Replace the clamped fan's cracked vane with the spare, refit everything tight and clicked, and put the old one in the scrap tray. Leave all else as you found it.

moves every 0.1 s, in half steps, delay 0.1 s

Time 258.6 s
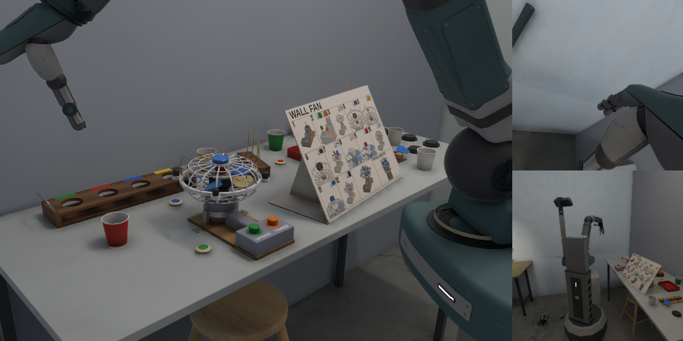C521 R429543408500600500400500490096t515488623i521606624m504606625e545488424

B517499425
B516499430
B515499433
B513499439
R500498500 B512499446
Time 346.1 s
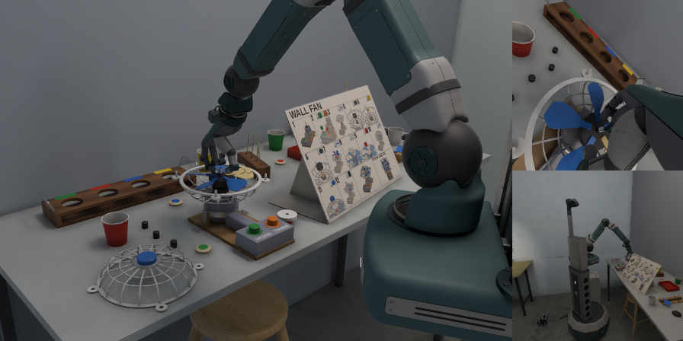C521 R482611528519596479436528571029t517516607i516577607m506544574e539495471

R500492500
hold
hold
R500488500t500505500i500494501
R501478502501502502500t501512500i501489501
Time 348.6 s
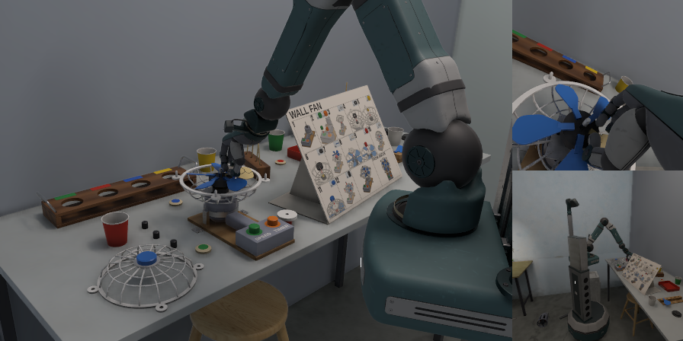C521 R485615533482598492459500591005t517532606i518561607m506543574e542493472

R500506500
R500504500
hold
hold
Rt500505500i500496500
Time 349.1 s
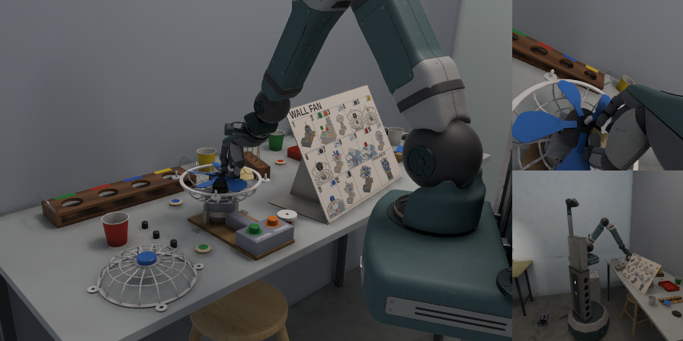C521 R486616533482598492459500591005t517532606i518562607m506543574e542494472

hold
Ri500495500
Ri500495500
Rt501497500i501495500
Ri500499500
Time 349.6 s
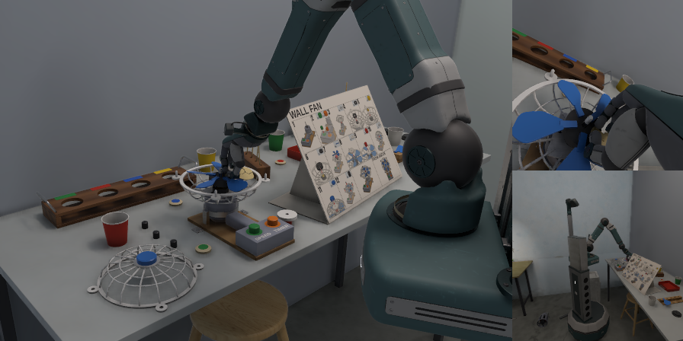C521 R486616533482598492459500591000t517536606i518557608m506543574e542494472

Rt500500499i500499499m500500499
Rt500503498i500499498m500500497
Rt500503499
Rt500503499i500497499m500500497
Ri501496499m500500497
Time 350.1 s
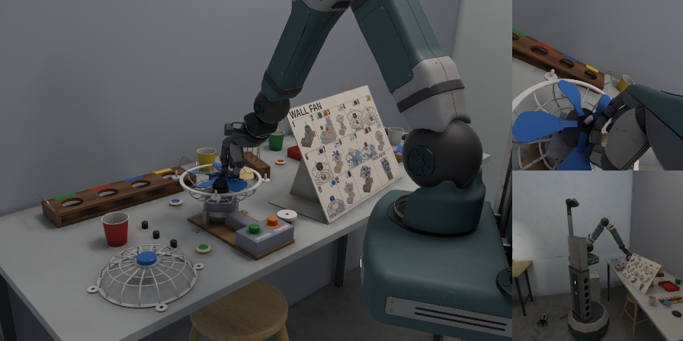C521 R486616533482598492459500591000t518535606i519556607m506544572e542494472

Rt501504499m500500497
Rt501505498i501495497m500500497
Rt501506498i501494497m500500497
Rm500500497
Rm500500497
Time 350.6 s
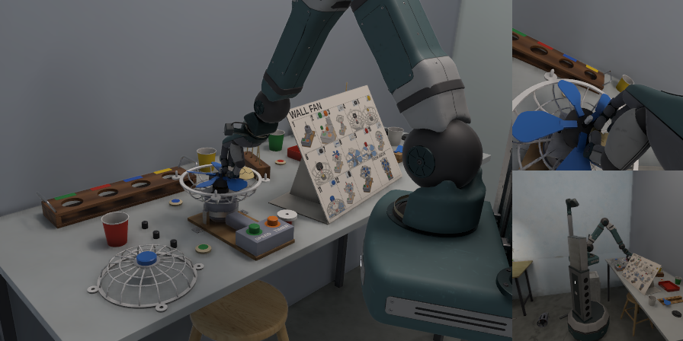C521 R486616533482598492459500591000t518535606i519556608m507544567e542494472

hold
Rm500501498
R500500500
R500494500
R500488500
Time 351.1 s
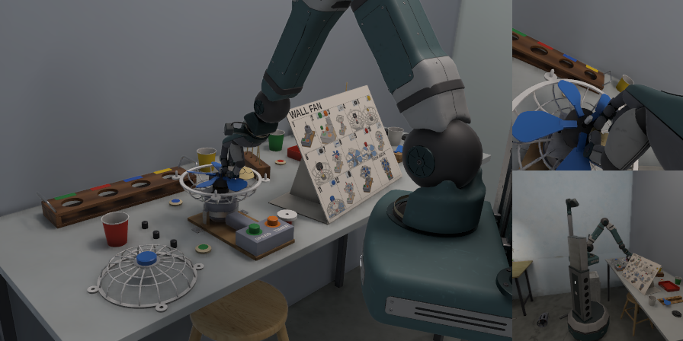C521 R486616533482598492459500591000t518535606i519555608m507545564e542493472

R500482500
R500478500
R500480500
hold
hold
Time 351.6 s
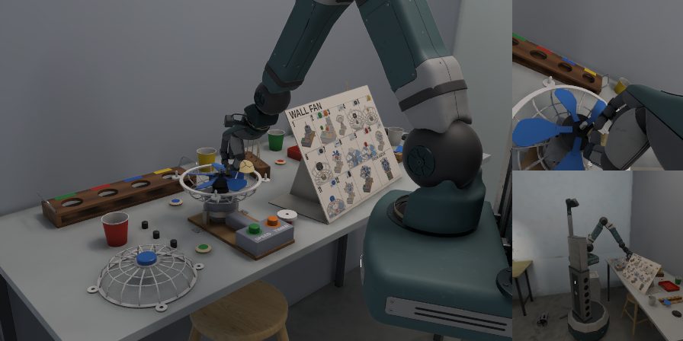C521 R486611533482598492459500591000t518535606i519555608m507545564e544492470

hold
R500478500
R502454499499500498500
R505426502496498495500
R509406507491498488500
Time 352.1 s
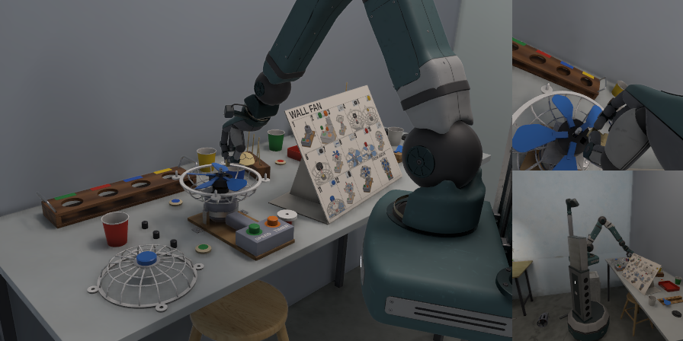C521 R486602534484598491459502591000t518535607i519555608m507545564e548488465

R515396511486494482500
R522396513483492479500
R524400512482492477500
R521410511483492479500
R517428511485494484500
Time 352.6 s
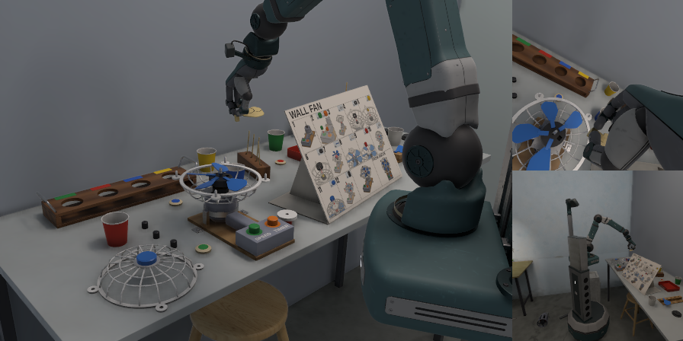C521 R492577536501598478456520587000t518535607i519555608m507545564e554484459

R512448508489496487500
R506474504
R503492501
hold
hold
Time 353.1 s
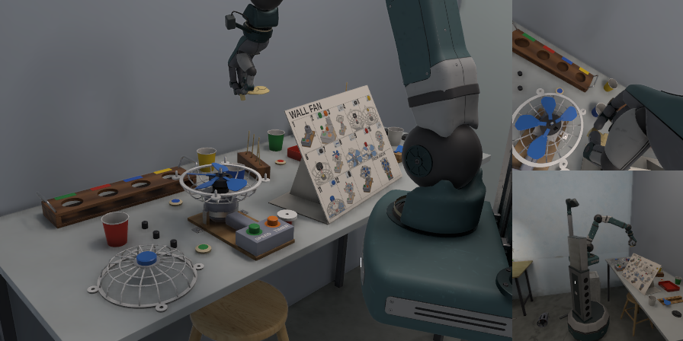C521 R494568537509596472455529585000t518535607i519555608m507545564e555484459

hold
hold
R500502500
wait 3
B500500502
B500500507
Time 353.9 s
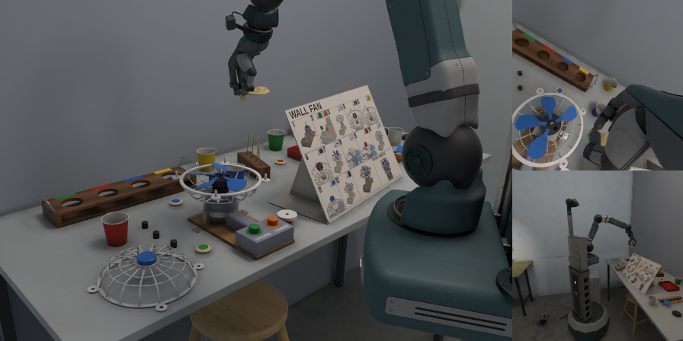C521 R494568537509596472455529585000t518535607i519555608m507545564e555484459

B500500515
B500500524
R497500499 B500500533
B500500540
B500500547
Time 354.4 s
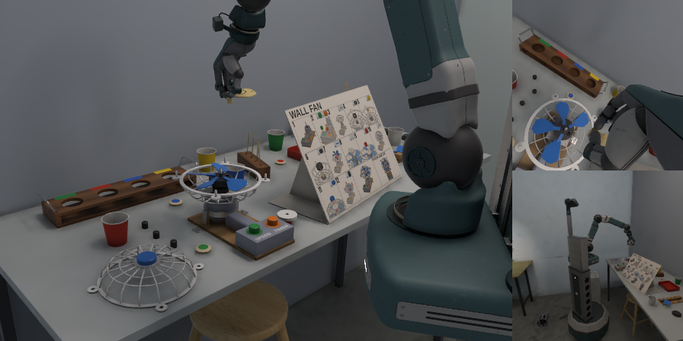C521 R484568527511596473447529580000t518535607i519555608m507545564e552484456

B500500553
B500500559
R500500498 B500500565
B500500570
B500500574
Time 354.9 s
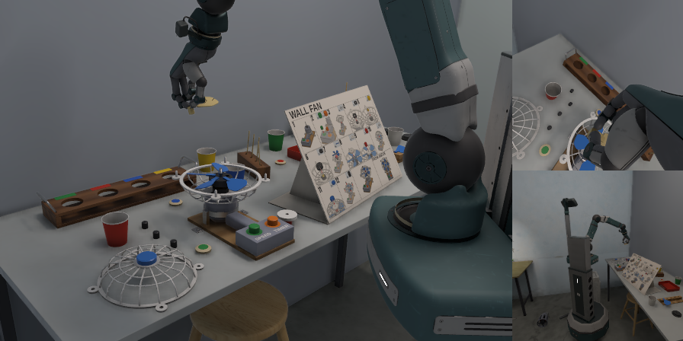C521 R464568500517596476430529565000t518535607i519555608m507545564e547484447

B500500576
R500500500500498500500 B500500579
B500500581
R500500498500500500500 B500500582
B500500582
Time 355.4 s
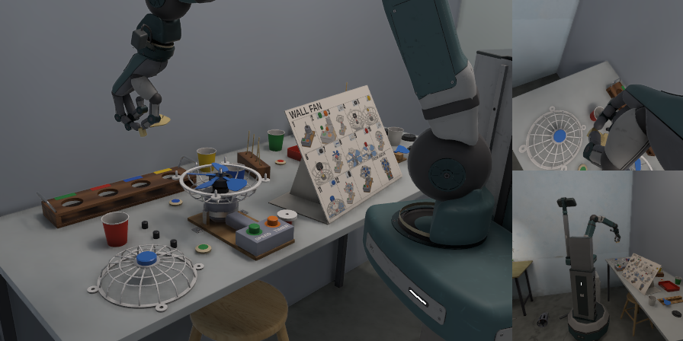C521 R449568461524596483413529541000t518535607i519555608m507545564e544484435

B500500582
B500500580
B500500578
B500500575
B500500570
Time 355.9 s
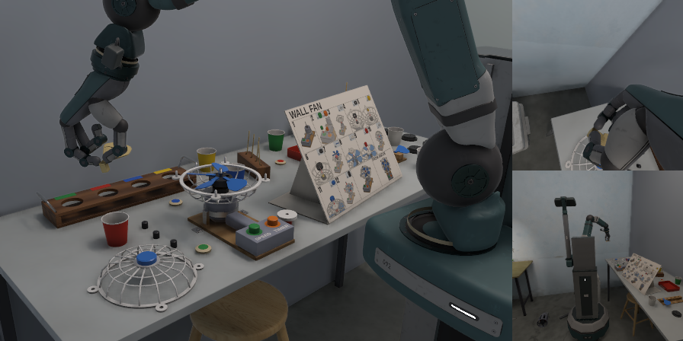C521 R446568418528596491405529513000t518535607i519555608m507545564e544484422

B500500565
B500500560
R500500500 B500500554
R499500502 B500500548
B500500541
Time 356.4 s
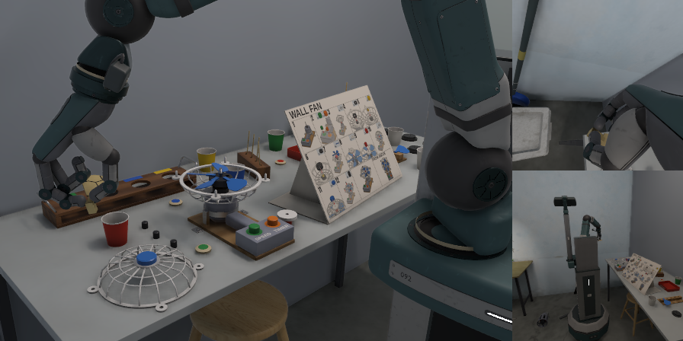C521 R452568388529596497405529492000t518535607i519555608m507545564e547484413

B500500533
B500500525
B500500517
R500500503 B500500509
B499500503
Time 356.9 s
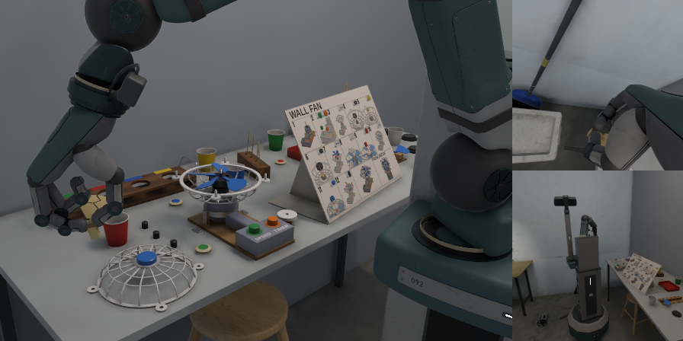C521 R456568377529596500406529484000t518535607i519555608m507545564e549484410

B494500500
B487500500
R501498502 B480500500
B475500500
B468500499
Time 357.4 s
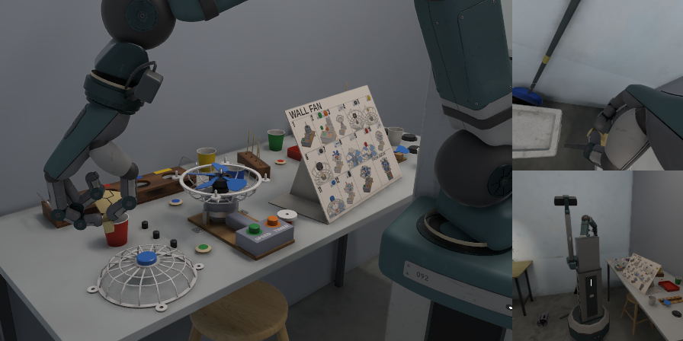C521 R461568384529596500406529484000t518535607i519555608m507545564e553484416

B462500500
B457500500
B452500500
B447500500
B442500501
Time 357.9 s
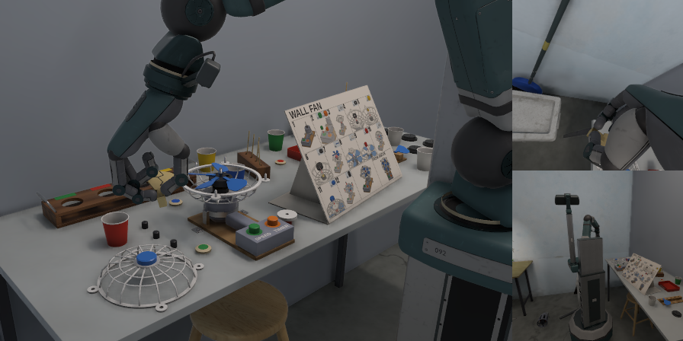C521 R475568403529596500406529484000t518535607i519555608m507545564e567484436

B439500501
B435500500
B432500500
B430500500
B429500501
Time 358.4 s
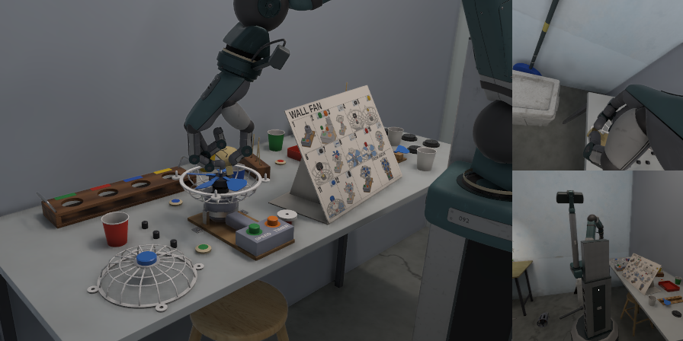C521 R496568433529596500406529484000t518535607i519555608m507545564e588484465

B428500501
B427500501
B428500500
Rt500507496i500495498m500500499 B429500500
B430500500
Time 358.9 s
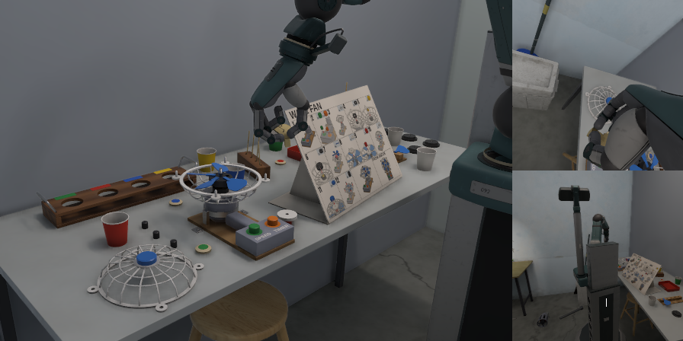C521 R518568465529596500406529484000t518535606i519555608m507545564e611484498

B431500500
B434500501
B437500501
B442500500
B446500500
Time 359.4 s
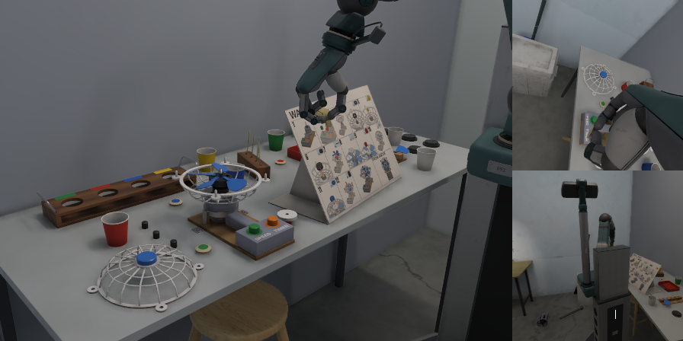C521 R539568494529596500406529484000t517536606i518556609m507545563e631484526

B451500500
B455500500
B461500500
B467500501
B473500501
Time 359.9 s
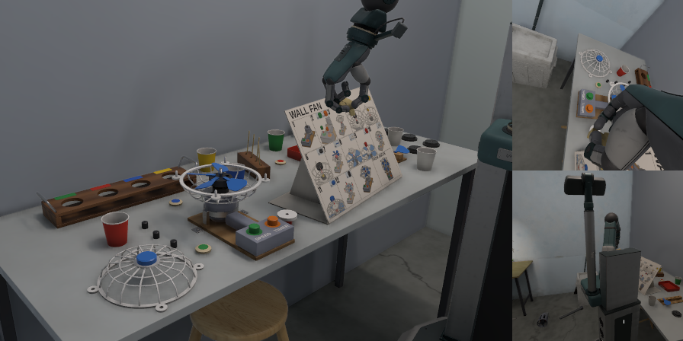C521 R552568513529596500406529483000t517536606i518556609m507545563e645484545

B479500500
B485500500
B492500500
Rt501505497i501494496 B498500498
B502500492
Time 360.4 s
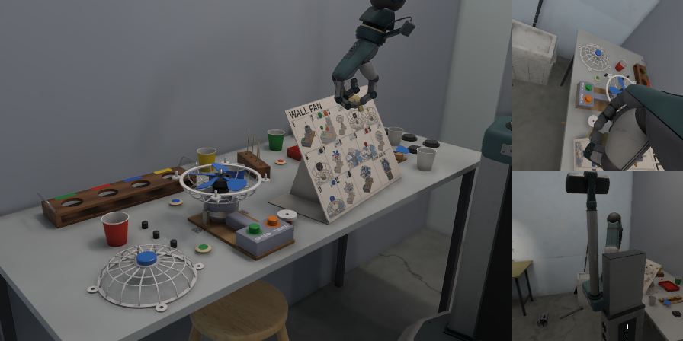C521 R556568518529596500406529483000t517536606i518556609m507545563e649484551

B504500483
B505500473
R498500501 B507500464
R499500501500502500500 B509500455
B510499448
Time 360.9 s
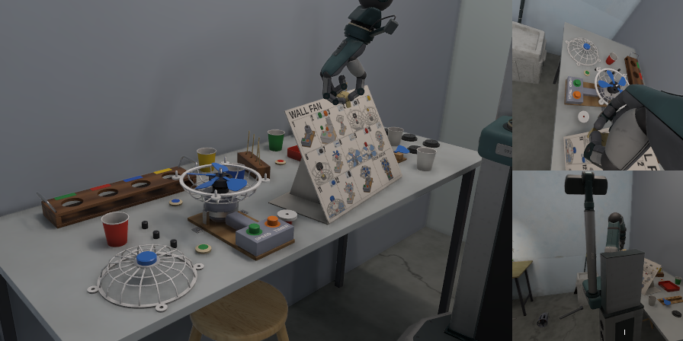C521 R549568530529596496404529494000t517535606i519555608m507545563e645484553

B511499441
B513499436
B514499431
R499500502 B515499426
B516499423
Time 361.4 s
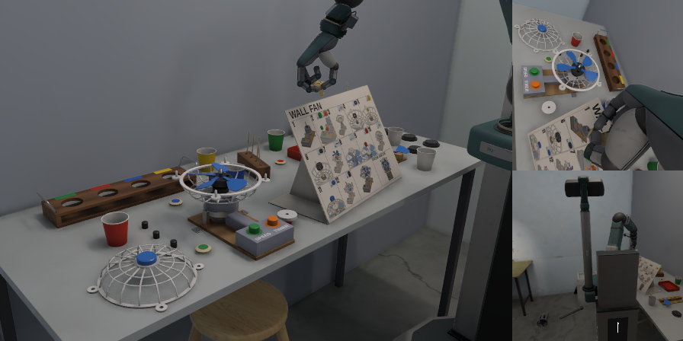C521 R538568560527596489406529519000t517535606i519555608m507545563e636484559

B516499420
B516499419
B516499419
B516499421
B515499423
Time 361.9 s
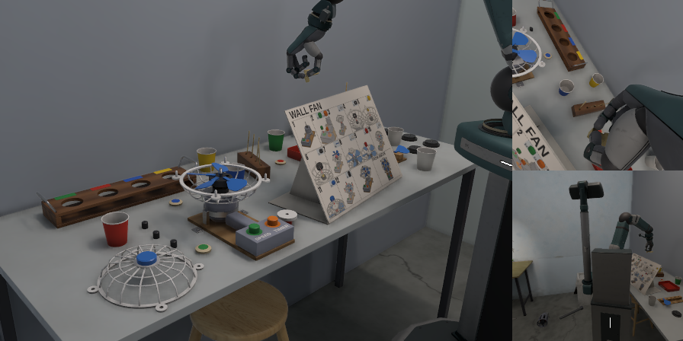C521 R535568599523596481416529546000t517535606i519555608m507545563e628484568

B514499427
B514499432
B513499438
B511499444
B510499451
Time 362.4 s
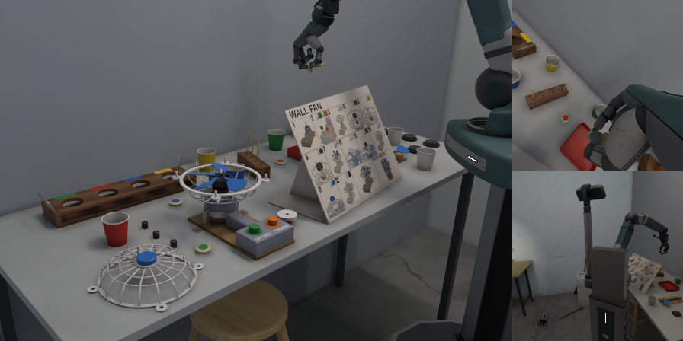C521 R542568631517596476430529566000t517535606i519555608m507545563e624484577

R502500500 B508499459
R500500498 B507499467
B505499477
B503499486
R500500498
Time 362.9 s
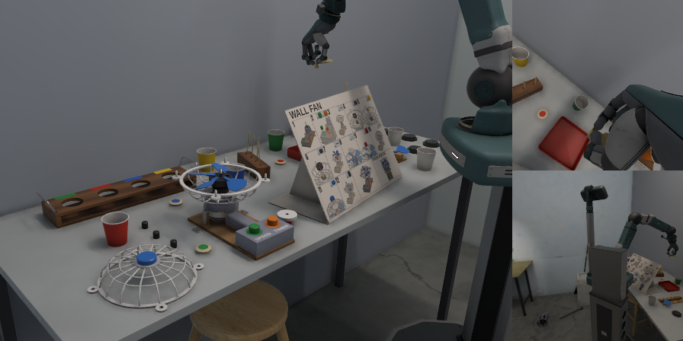C521 R548568644514596474438529573000t517535606i519555608m507545563e623484581

hold
hold
hold
R500520500 B500500500
R500542500
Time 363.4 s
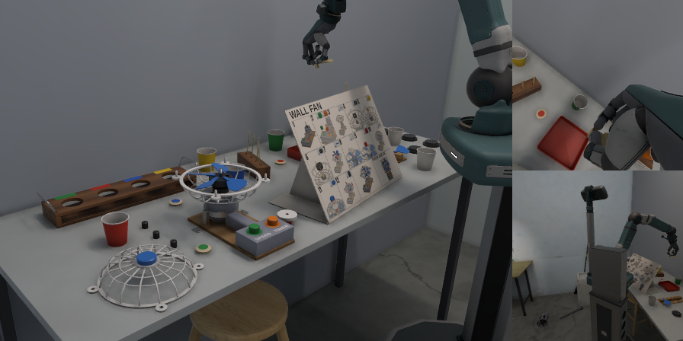C521 R548570644514596474438529573000t517535606i519555608m507545563e623485581

R498568500
R498588500
R498602500500500500500
R500606500
R500606500
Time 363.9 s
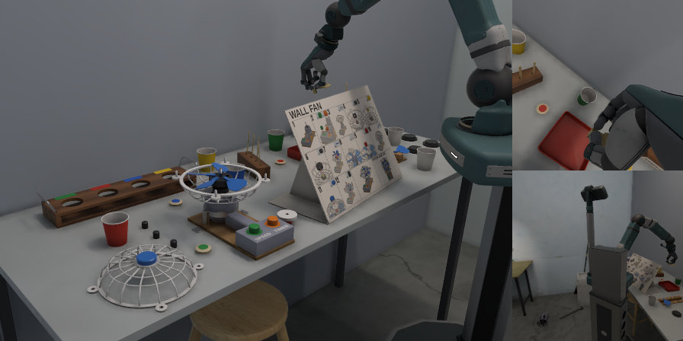C521 R547594644515595474438529573000t517535606i519555608m507545563e616489588

R500604500
R500606500
R500606500
R498606500
R498600500
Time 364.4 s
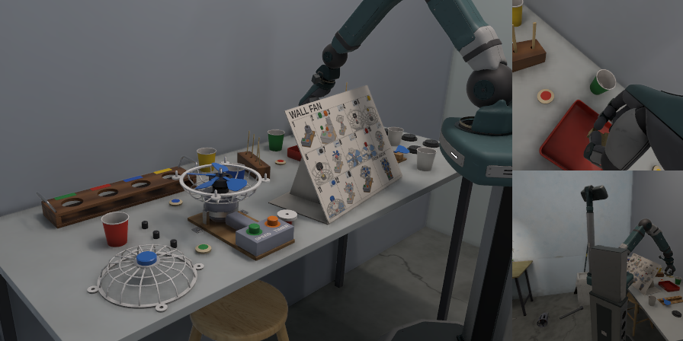C521 R547623644515595474438530573000t517535606i519555608m507545563e604499598

R500590500
R500576500
R502556500
R502538500t501505498
R500518500
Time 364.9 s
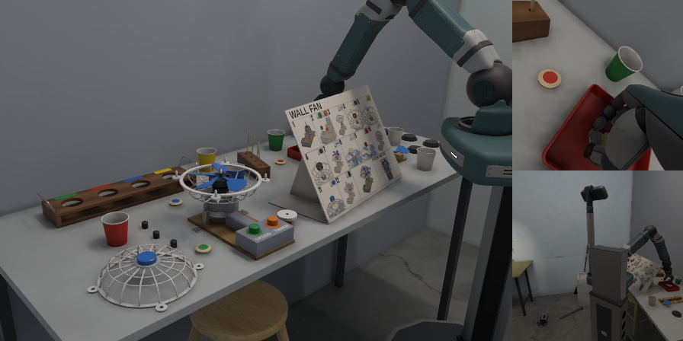C521 R547641644515595474438529573000t517535606i519555608m507545563e597510605

hold
R500502500
hold
R500500500
hold
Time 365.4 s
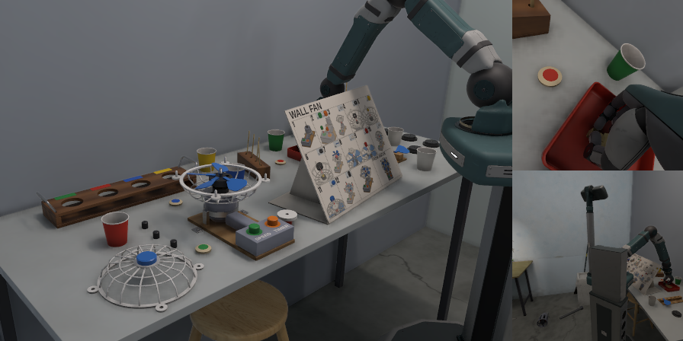C521 R547641644514596474438529573000t517535606i519555608m507545563e596510605

hold
hold
Rt501505499i501495497
Rt500502500i500498499
Rt500499500i500501500
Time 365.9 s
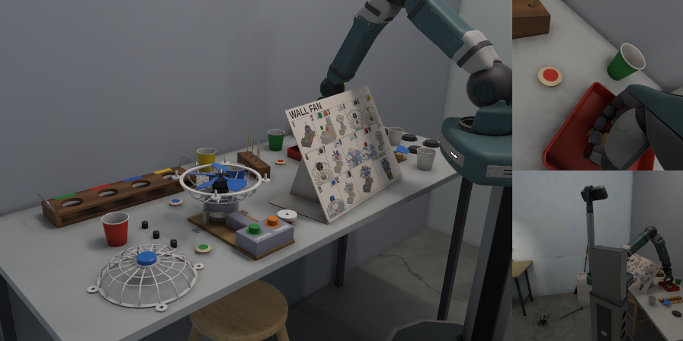C521 R547641644514596474438529573000t517535606i519555608m507545563e596510605

Rt500497500i500503500
Rt500495500i499505500
Rt500492502i499509500m500499504
Rt500496500i499507500m500498507
Rt500499500m500499509
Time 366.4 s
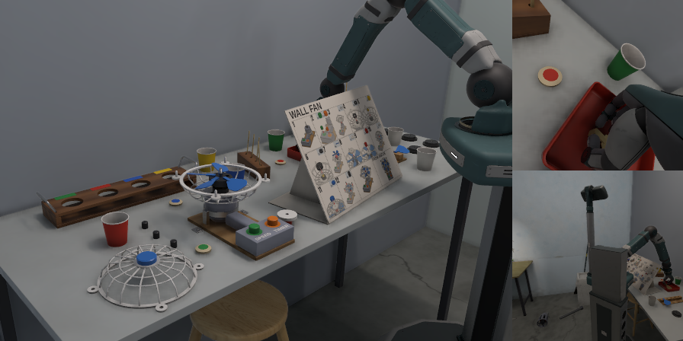C521 R547642644514596474438529573010t517528607i518563608m507543566e596510605

hold
R500484500m500501504
R502462500m500501503
R509440505
R518424511500504500500
